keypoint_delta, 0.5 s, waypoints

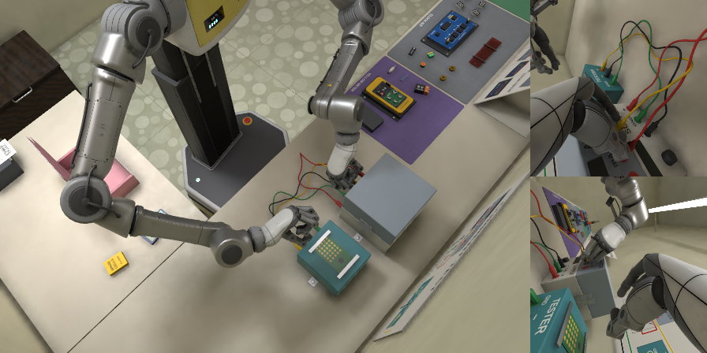R 51 1049 324, 79 59 -14, 48 -48 74, 10, tips 17 32 122, 18 70 124, 7 47 80, -11 43 71. L 172 1120 496, 52 83 -20, 66 -24 71, 8, tips 17 -34 122, 18 -69 124, 7 -46 79, -11 -44 71. Camera 1234, -6 91 42, 100 7 0

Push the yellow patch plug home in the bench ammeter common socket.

R500500501497501496502497502t500499500i500499501m500500499r500500500 L493507510513487485506489480t500500500i500501500m500499501r500500500
